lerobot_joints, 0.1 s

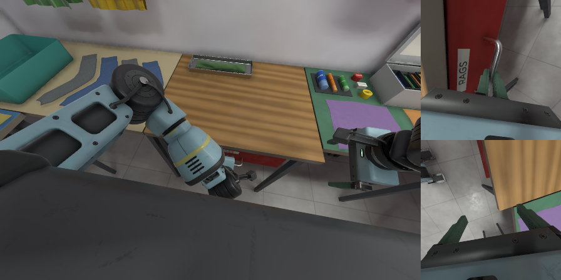R joints 131 74 -105 139 75 -79 -21, 397 -301 868, 24 -1 -97, 97 -3 24, 110. L joints 113 -3 -130 110 32 -84 45, 416 -13 686, 65 0 -76, -76 1 -65, 10. Torso joints 355. Base. Head 10 60. Camera 196 11 1239, 49 9 -87, 17 -98 0
{"right_j1.pos": 130.9, "right_j2.pos": 73.9, "right_j3.pos": -104.9, "right_j4.pos": 139.3, "right_j5.pos": 75.2, "right_j6.pos": -79.5, "right_j7.pos": -21.3, "right_grip.pos": 100, "left_j1.pos": 112.9, "left_j2.pos": -3.3, "left_j3.pos": -130.4, "left_j4.pos": 110.4, "left_j5.pos": 32.4, "left_j6.pos": -83.6, "left_j7.pos": 45.5, "left_grip.pos": 9, "t1.pos": 355.5, "forward.pos": 0.0, "left.pos": 0.0, "turn_left.pos": 0.0, "pan.pos": 10.0, "tilt.pos": 60.0}

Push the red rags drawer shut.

{"right_j1.pos": 130.6, "right_j2.pos": 73.7, "right_j3.pos": -105.1, "right_j4.pos": 139.1, "right_j5.pos": 75.0, "right_j6.pos": -79.2, "right_j7.pos": -21.3, "right_grip.pos": 100, "left_j1.pos": 111.5, "left_j2.pos": -1.9, "left_j3.pos": -129.7, "left_j4.pos": 108.8, "left_j5.pos": 30.2, "left_j6.pos": -83.9, "left_j7.pos": 43.2, "left_grip.pos": 0, "t1.pos": 357.1, "forward.pos": -0.1, "left.pos": 0.0, "turn_left.pos": 0.0, "pan.pos": 10.0, "tilt.pos": 60.0}
